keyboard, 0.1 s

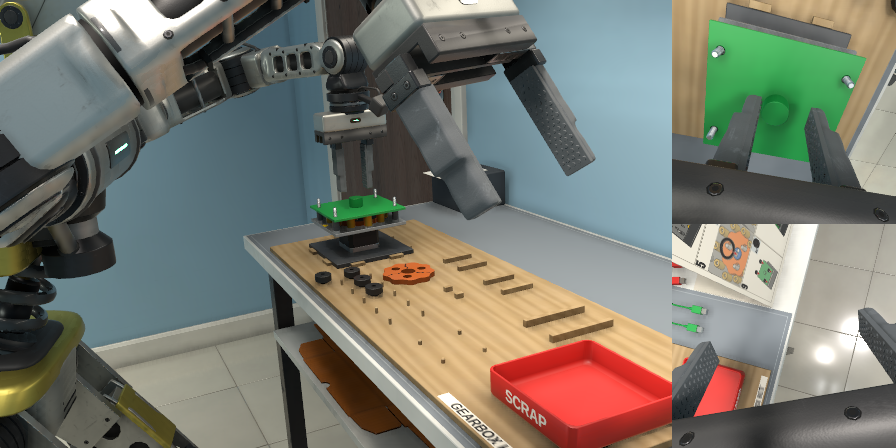R 108 89 403, 41 83 -38, -68 0 -73, 110. L 11 245 1126, 0 100 0, -93 0 -37, 36. Base. Camera 378, -2 27 96, 100 8 0

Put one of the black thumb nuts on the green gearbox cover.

L> r1 s22
